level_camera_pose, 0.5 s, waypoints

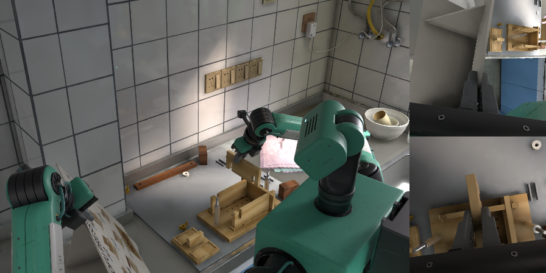R 128 837 1331, -30 89 34, 76 1 65, 11. L -245 617 744, 19 78 59, 76 -50 42, 3. Base. Camera 1048, 1 49 87, 100 -1 0
R532709583470589534576501565011 L439654436519578559576450542003 B500500500

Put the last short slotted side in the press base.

R519718564469588535576501565000 L439654436519578559577450541000
